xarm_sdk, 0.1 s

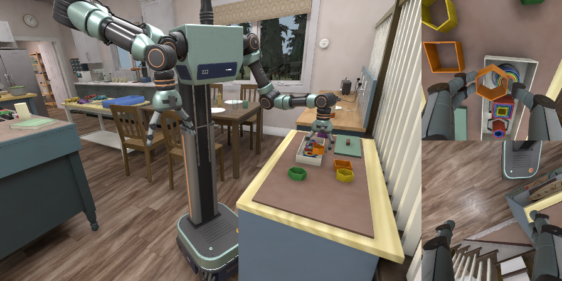R 363 -369 309, 0 0 -100, 0 100 0, 126, tips 0 -75 146, 12 74 147, -12 74 147. L 466 357 93, 1 0 -100, -89 -46 0, 47, tips 0 32 145, 12 -32 146, -12 -32 146. Base. Camera 968 -616 534, -78 51 -36, 56 82 -5
right.set_servo_cartesian([363.2, -368.6, 308.8, 179.9, -0.1, -180.0])
right.set_gripper_position(850)
right.move_thumb(0.0, -74.9, 145.6)
right.move_index(11.5, 73.7, 146.7)
right.move_middle(-11.5, 73.7, 146.7)
left.set_servo_cartesian([465.8, 356.6, 93.5, -179.7, -0.2, -62.5])
left.set_gripper_position(319)
left.move_thumb(0.0, 32.4, 145.3)
left.move_index(11.5, -32.0, 146.3)
left.move_middle(-11.5, -31.9, 146.2)
base.move(0.0, 0.0, 0.0)

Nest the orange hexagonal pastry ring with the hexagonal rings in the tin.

right.set_servo_cartesian([363.3, -368.6, 308.8, 179.9, -0.1, -180.0])
right.move_index(11.5, 73.6, 146.8)
right.move_middle(-11.5, 73.6, 146.8)
left.set_servo_cartesian([444.1, 386.9, 93.7, -180.2, -0.3, -72.5])
left.set_gripper_position(220)
left.move_thumb(0.0, 21.2, 143.1)
left.move_index(11.5, -23.5, 144.6)
left.move_middle(-11.5, -22.6, 144.4)
base.move(0.0, -0.2, 0.0)
